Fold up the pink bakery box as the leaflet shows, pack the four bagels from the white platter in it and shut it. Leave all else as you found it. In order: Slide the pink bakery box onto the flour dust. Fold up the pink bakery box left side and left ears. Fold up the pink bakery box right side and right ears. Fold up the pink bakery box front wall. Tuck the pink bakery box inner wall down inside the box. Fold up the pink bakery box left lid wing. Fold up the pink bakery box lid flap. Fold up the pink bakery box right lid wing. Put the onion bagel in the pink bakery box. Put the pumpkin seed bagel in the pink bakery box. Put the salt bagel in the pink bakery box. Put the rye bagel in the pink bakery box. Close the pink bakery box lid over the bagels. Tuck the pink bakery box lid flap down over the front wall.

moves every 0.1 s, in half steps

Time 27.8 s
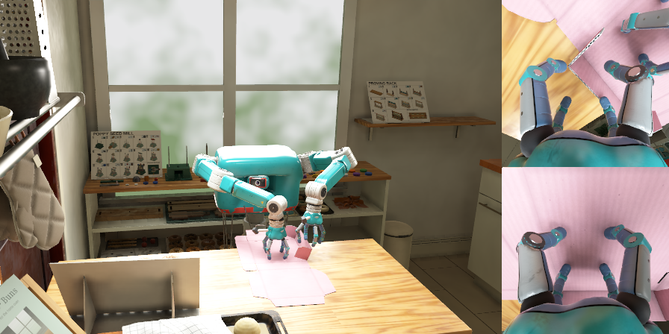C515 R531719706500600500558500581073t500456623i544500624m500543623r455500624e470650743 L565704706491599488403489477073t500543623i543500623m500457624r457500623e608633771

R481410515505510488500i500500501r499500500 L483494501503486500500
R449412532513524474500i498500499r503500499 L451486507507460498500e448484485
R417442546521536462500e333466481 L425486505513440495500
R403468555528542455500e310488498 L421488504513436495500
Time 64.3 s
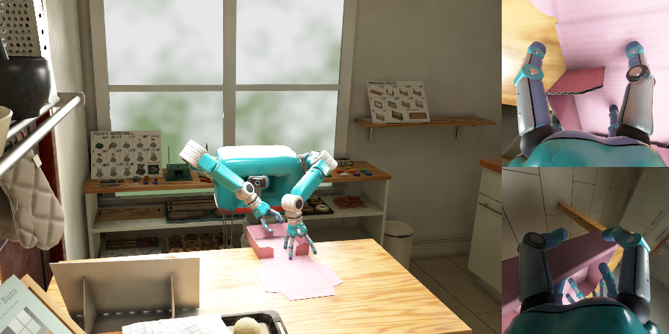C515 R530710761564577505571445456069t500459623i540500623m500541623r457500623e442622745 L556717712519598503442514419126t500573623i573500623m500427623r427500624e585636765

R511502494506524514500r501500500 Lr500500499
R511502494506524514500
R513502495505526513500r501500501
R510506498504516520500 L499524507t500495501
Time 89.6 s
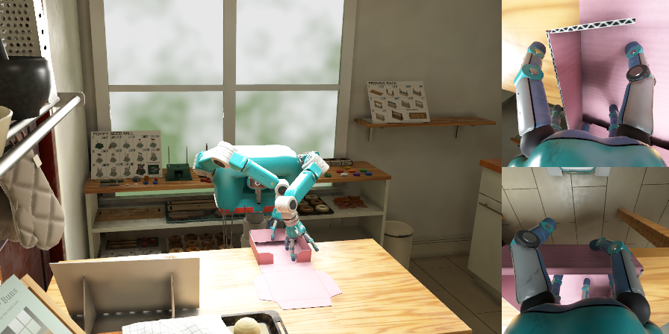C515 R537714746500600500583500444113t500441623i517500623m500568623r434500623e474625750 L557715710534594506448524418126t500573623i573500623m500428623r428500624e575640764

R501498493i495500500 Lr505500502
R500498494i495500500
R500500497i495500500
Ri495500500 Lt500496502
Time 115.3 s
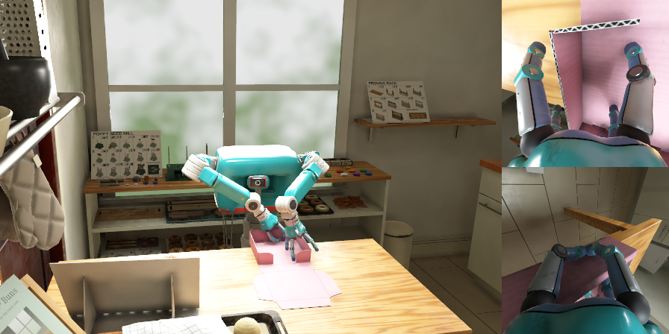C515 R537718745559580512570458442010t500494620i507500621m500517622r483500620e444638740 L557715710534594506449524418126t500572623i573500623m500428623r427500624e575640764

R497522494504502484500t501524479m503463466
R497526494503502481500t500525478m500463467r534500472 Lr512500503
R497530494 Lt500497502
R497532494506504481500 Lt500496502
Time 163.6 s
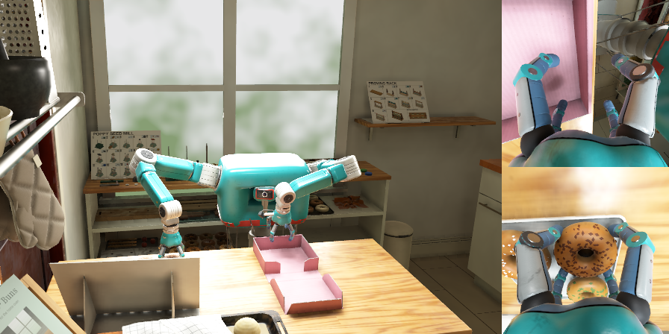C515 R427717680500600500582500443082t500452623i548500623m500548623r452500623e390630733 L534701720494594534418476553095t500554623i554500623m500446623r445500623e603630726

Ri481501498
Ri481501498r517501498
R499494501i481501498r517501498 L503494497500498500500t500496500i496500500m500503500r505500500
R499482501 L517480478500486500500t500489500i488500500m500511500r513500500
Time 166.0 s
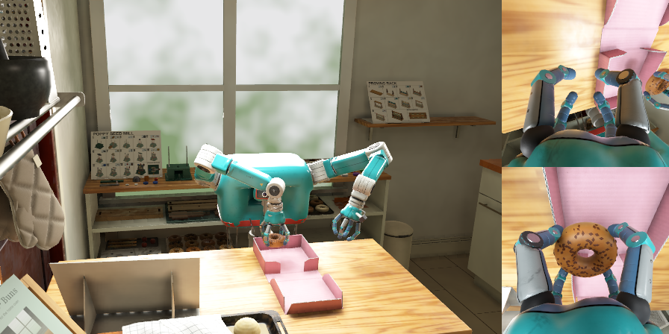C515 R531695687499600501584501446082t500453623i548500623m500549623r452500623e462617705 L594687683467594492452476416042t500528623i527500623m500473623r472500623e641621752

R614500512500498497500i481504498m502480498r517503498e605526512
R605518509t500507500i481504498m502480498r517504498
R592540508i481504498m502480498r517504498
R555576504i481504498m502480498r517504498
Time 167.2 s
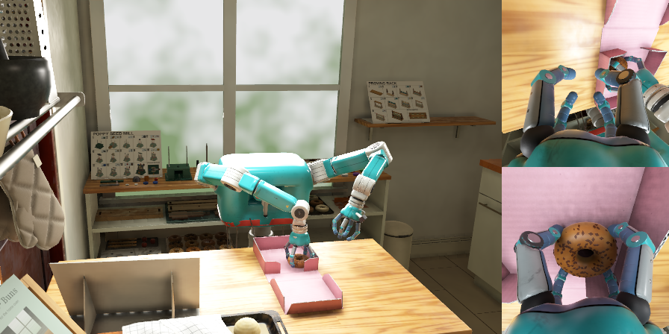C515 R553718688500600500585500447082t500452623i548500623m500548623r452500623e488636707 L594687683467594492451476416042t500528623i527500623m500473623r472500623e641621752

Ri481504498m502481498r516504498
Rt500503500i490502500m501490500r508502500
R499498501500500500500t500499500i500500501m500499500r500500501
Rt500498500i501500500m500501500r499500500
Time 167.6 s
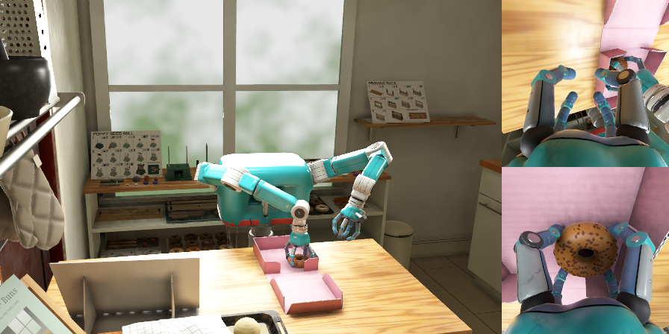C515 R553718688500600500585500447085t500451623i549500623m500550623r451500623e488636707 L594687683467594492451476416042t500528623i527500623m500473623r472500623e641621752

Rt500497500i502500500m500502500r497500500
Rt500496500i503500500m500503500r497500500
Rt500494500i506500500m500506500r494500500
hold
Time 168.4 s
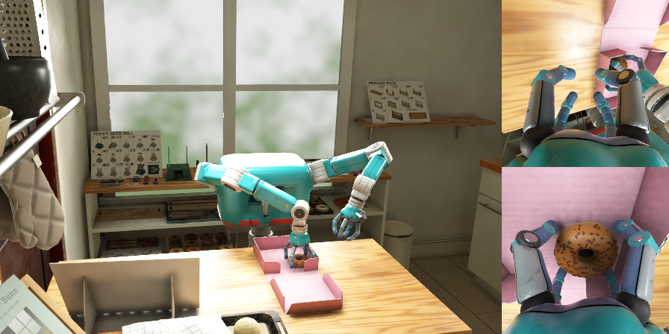C515 R553718688500600500585500447097t500444623i556500623m500556623r444500623e488636707 L594687683467594492451476416042t500528623i527500623m500473623r472500623e641621752

hold
R500470500
R499422501
R480402498
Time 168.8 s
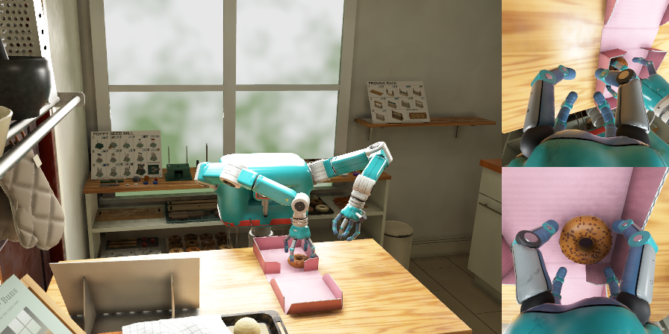C515 R552708688500600500585500447098t500444623i556500623m500556623r444500623e487632707 L594687683467594492451476416042t500528623i527500623m500473623r472500623e641621752

R448420488
R417452478e424452488
R398480472
R388496471
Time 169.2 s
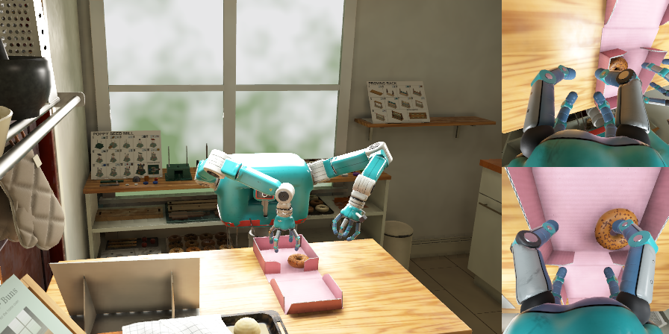C515 R534699683500600500585500447098t500444623i556500623m500556623r444500623e471622705 L594687683467594492451476416042t500528623i527500623m500473623r472500623e641621752

R385500469
R384500467499500501500e404486496
R387500470e410486504
R390498470e410494507
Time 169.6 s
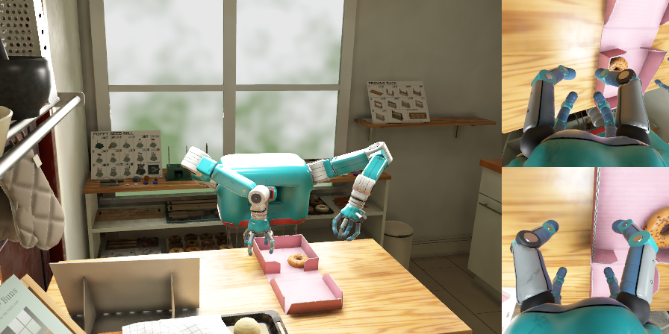C515 R512700677500600500585500447098t500444623i556500623m500556623r444500623e449620704 L594687683467594492451476416042t500528623i527500623m500473623r472500623e641621752

R387500470e410502510
R385500469e410508513
R385498469e416506518
R387498470e423506522
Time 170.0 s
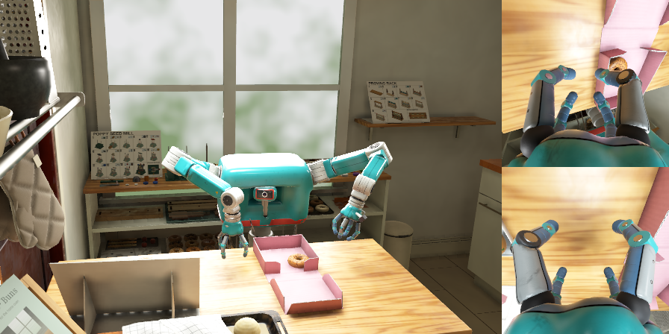C515 R484700669500600500585500447098t500444623i556500623m500556623r444500623e430620707 L594687683467594492451476416042t500528623i527500623m500473623r472500623e641621752

R387500470e426510525
R387502470e430514526
R387500470e438514527
R385498471e443514527
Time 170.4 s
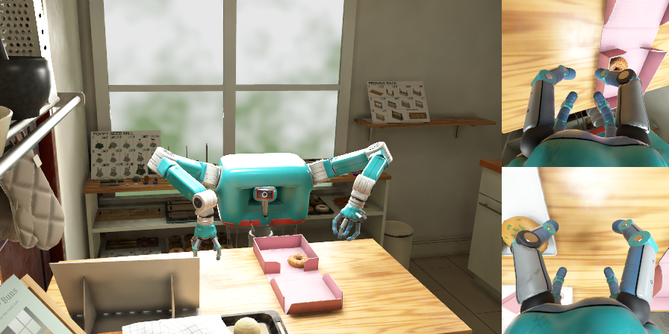C515 R460701663501600500585500447098t500444623i556500623m500556623r444500623e414623713 L594687683467594492451476416042t500528623i527500623m500473623r472500623e641621752

R387498470e449516526
R385498469e456516525
R385500471e463518520
R413498477
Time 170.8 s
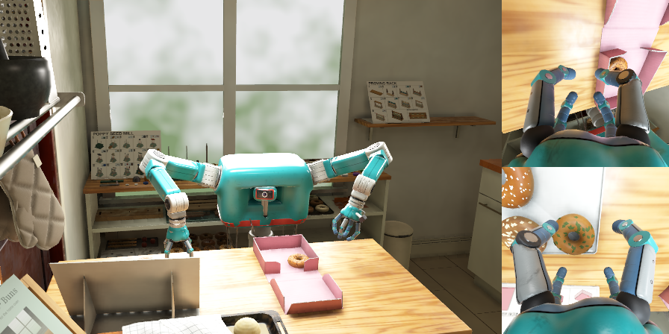C515 R438701657501600500585500447098t500444623i556500623m500556623r444500623e404627718 L594687683467594492451476416042t500528623i527500623m500473623r472500623e641621752

R459498492
hold
hold
hold
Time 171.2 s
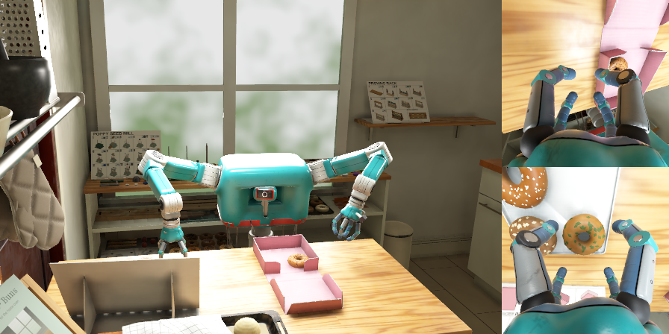C515 R433701656500600500585500447098t500444623i556500623m500556623r444500623e403628719 L594687683467594492451476416042t500528623i527500623m500473623r472500623e641621752

hold
R499524499t500496500i504500500m500504500r496500500
R498550496499502501500t500493500i507500500m500507500r493500500
R497558497
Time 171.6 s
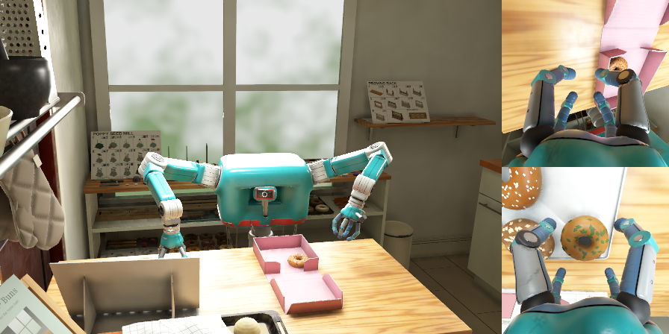C515 R433707655500600500584500446104t500441624i558500624m500558623r441500624e403630717 L594687683467594492451476416042t500528623i527500623m500473623r472500623e641621752

R500550500
R500540503
R499530501e507506493
R499514501e505502494
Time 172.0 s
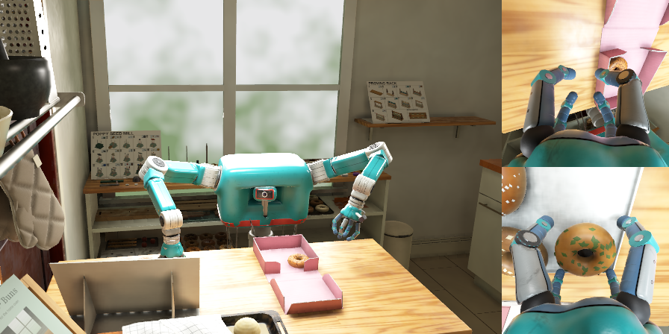C515 R432717655500600500584500446111t500438623i562500623m500562623r438500623e404633715 L594687683467594492451476416042t500528623i527500623m500473623r472500623e641621752

hold
hold
hold
Rt500505500i497500500m500496500r503500500
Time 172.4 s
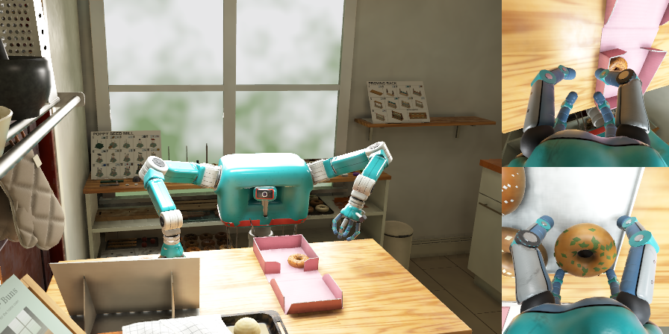C515 R432717655500600500584500446111t500438623i562500623m500562623r438500623e404633715 L594687683467594492451476416042t500528623i527500623m500473623r472500623e641621752

Rt500513500i489500500m500489500r511500500
Rm500489500
Ri489500500m500489500r511500500
Rt500504500i489500500m500489500r511500500
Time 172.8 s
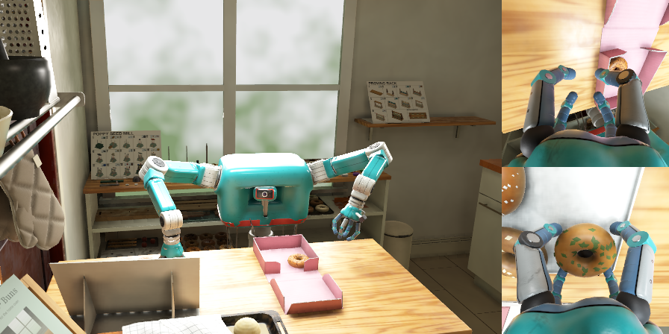C515 R432717655500600500584500446087t500450623i551500623m500551623r449500623e404633715 L594687683467594492451476416042t500528623i527500623m500473623r472500623e641621752

Rt500503500i490500500m500490500r510500500
Rt500504500i500500499m500501500r498500500
Rt500496500i497500500m500497500r504500500
Rt500501500i489500499m500489499r511500499
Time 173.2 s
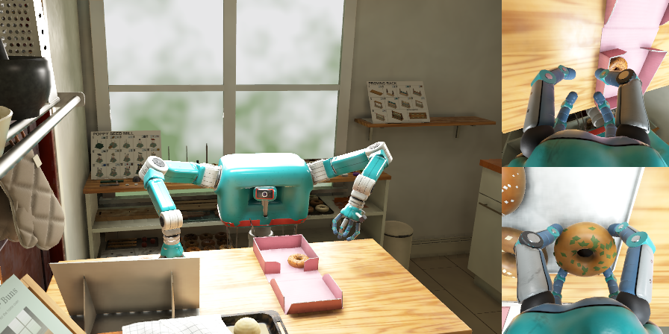C515 R432717655500600500584500446086t500450624i549500623m500549623r450500624e404633715 L594687683467594492451476416042t500528623i527500623m500473623r472500623e641621752

Rt500506500i482500498m500481498r519500498
Rt500509500i481500498m500481498r520500498
hold
hold
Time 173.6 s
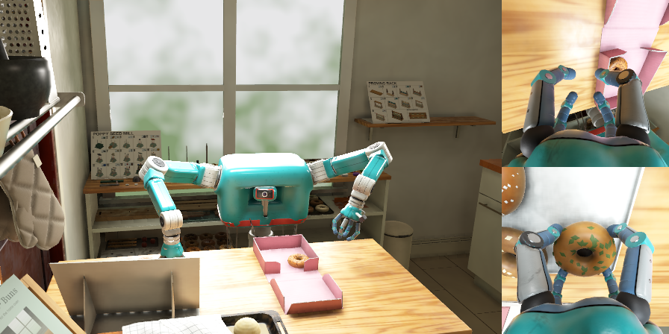C515 R432717655500600500584500446083t500451624i547500623m500547623r451500623e404633715 L594687683467594492451476416042t500528623i527500623m500473623r472500623e641621752

hold
hold
hold
hold
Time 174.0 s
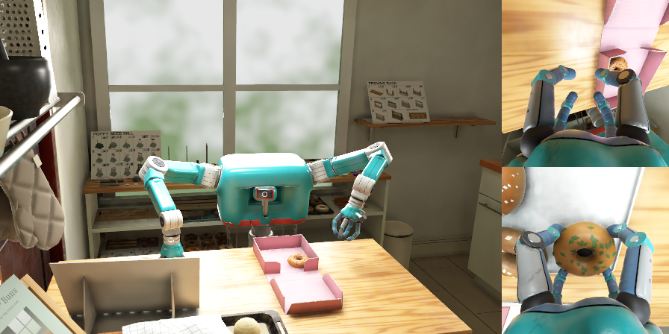C515 R432717655500600500584500446083t500451624i547500623m500547623r451500623e404633715 L594687683467594492451476416042t500528623i527500623m500473623r472500623e641621752

hold
hold
R501482501
R501462501
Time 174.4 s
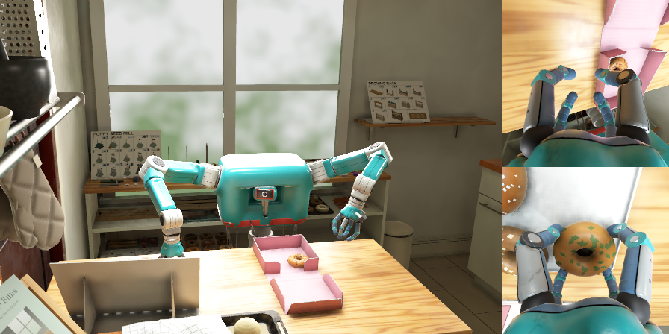C515 R432715655500600500584500446083t500451624i547500623m500547623r451500623e404633715 L594687683467594492451476416042t500528623i527500623m500473623r472500623e641621752

R500424503
R509398505
R545410516e509462511
R583442524e525466496
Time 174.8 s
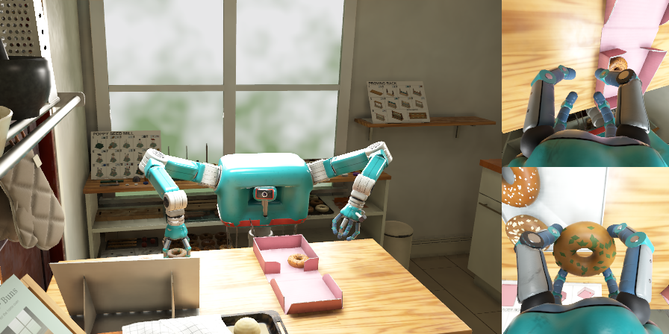C515 R439698657500600500584500446083t500451624i547500623m500547623r451500623e404626719 L594687683467594492451476416042t500528623i527500623m500473623r472500623e641621752

R608472530e539472484
R615488534e546480477
R616496536501500499500e551484474
R618496534e558484472
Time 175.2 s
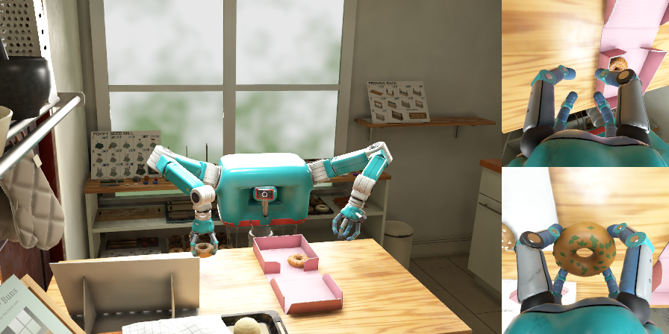C515 R464696663500600500584500446083t500451624i547500623m500547623r451500623e413621714 L594687683467594492451476416042t500528623i527500623m500473623r472500623e641621752

R619496536e567486471
R618494534e571488473
R618494534e577490475
R616494536e582490478
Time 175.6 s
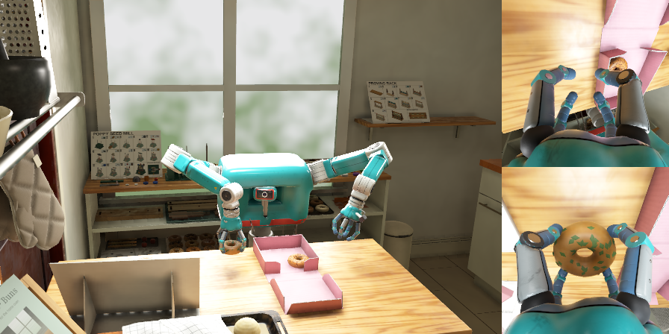C515 R486695670500600500584500446083t500451624i547500623m500547623r451500623e429618708 L594687683467594492451476416042t500528623i527500623m500473623r472500623e641621752

R616496536e585494480
R616494536e590498484
R618496537e594500491
R616498536e596504496
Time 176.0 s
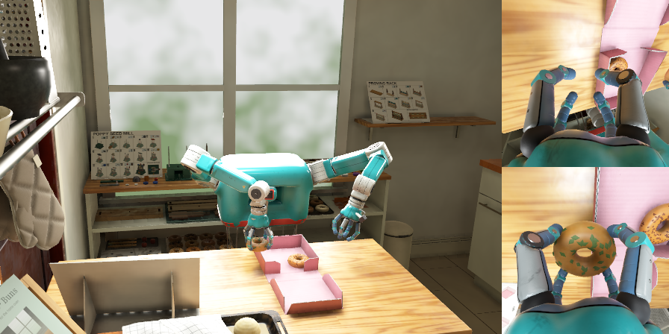C515 R511695677499600500584501446083t500451624i547500623m500547623r451500623e449618705 L594687683467594492451476416042t500528623i527500623m500473623r472500623e641621752

R608516533e593516496
R591540528e583530495
R553576516501500499500e556546489
R519598506e529550486
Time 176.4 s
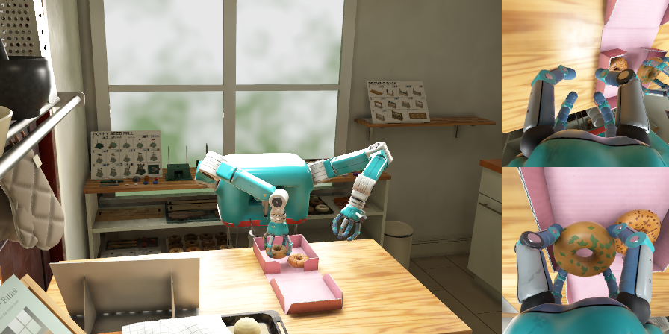C515 R531708682499600501584501446083t500451624i547500623m500547623r451500623e467624703 L594687683467594492451476416042t500528623i527500623m500473623r472500623e641621752

R501582501
R499548501
R499522501
hold
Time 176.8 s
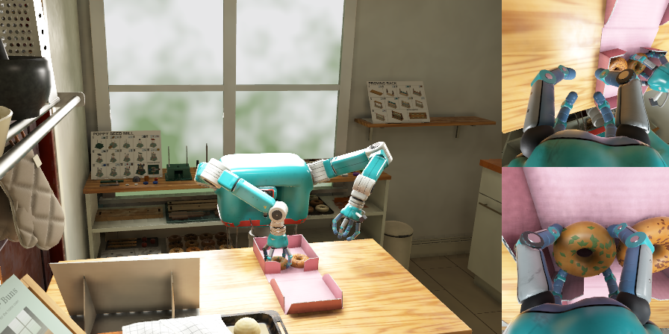C515 R531718682500600500584500446083t500451624i547500623m500547623r451500623e469631701 L594687683467594492451476416042t500528623i527500623m500473623r472500623e641621752

hold
R499496501
hold
hold
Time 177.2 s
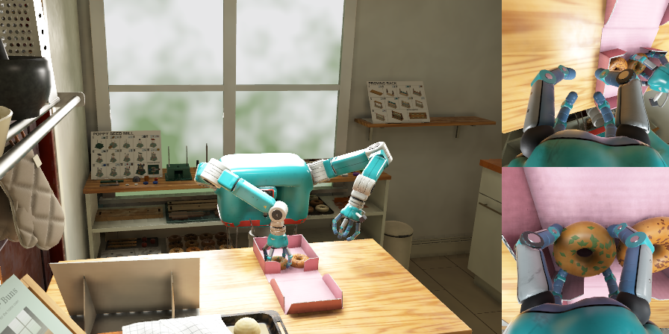C515 R531718682500600500584500446083t500451624i547500623m500547623r451500623e469631701 L594687683467594492451476416042t500528623i527500623m500473623r472500623e641621752

hold
R500498500t500504499i489501499m500489499r512501499
Rt500501500i498500500m500498500r502500500
Rt500499500i501500500m500501500r499500500
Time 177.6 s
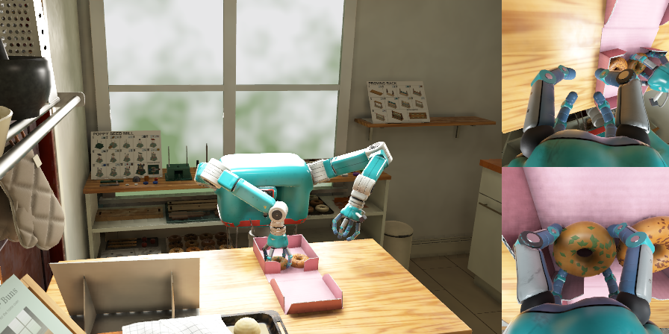C515 R531718682500600500584500446084t500450623i548500623m500548623r450500623e469631701 L594687683467594492451476416042t500528623i527500623m500473623r472500623e641621752

R500498503t500497500i502500500m500503500r498500500
Rt500496500i503500500m500503500r497500500
Rt500494500i507500500m500507500r495500500
Rt500496500r495500500
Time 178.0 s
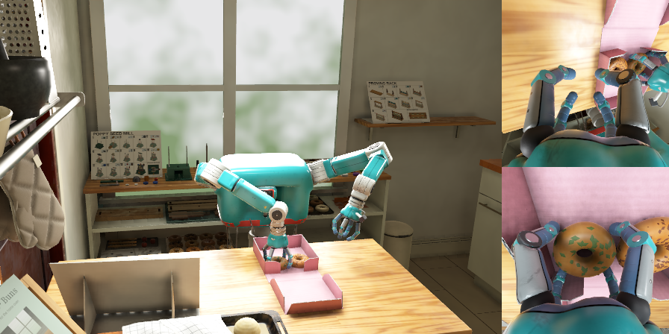C515 R531718682500600500584500446094t500445624i552500623m500553623r446500623e469631701 L594687683467594492451476416042t500528623i527500623m500473623r472500623e641621752

Rr497500500
Rm500502500
hold
hold
hold
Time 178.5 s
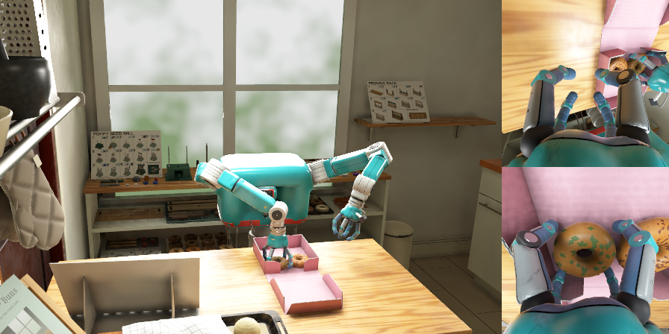C515 R531718682500600500584500446098t500444624i556500623m500556623r444500623e469631701 L594687683467594492451476416042t500528623i527500623m500473623r472500623e641621752

R499478501
R497432500
R483402501
R449414500e444444514
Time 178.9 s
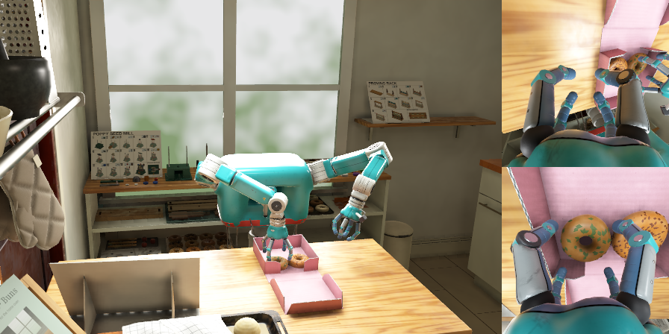C515 R529706682500600500584500446098t500444624i556500623m500556623r444500623e465625702 L594687683467594492451476416042t500528623i527500623m500473623r472500623e641621752

R415448495e421458509
R393478492500500500500e404474507
R382494490e397486509
R378500492499500501500e396490516
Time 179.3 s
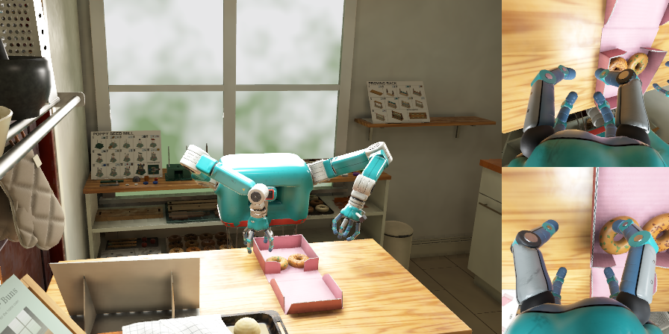C515 R508699680500600500584500446098t500444624i556500623m500556623r444500623e445618705 L594687683467594492451476416042t500528623i527500623m500473623r472500623e641621752

R378500492e396496522
R379500493e399500527
R378500492e402504533
R378500492e406508538
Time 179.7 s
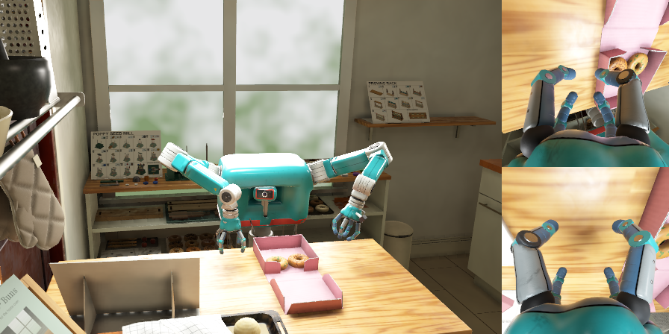C515 R482700679500600500584500446098t500444624i556500623m500556623r444500623e423617711 L594687683467594492451476416042t500528623i527500623m500473623r472500623e641621752

R379500493e411512544
R379500493e417512549
R379498493
R378498492
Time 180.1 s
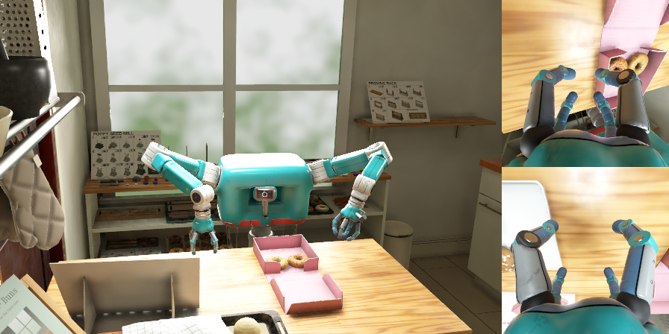C515 R456700677501600500584500446098t500444624i556500623m500556623r444500623e404620722 L594687683467594492451476416042t500528623i527500623m500473623r472500623e641621752

R378500492
R379500493
R381498494
R378500494e461518546
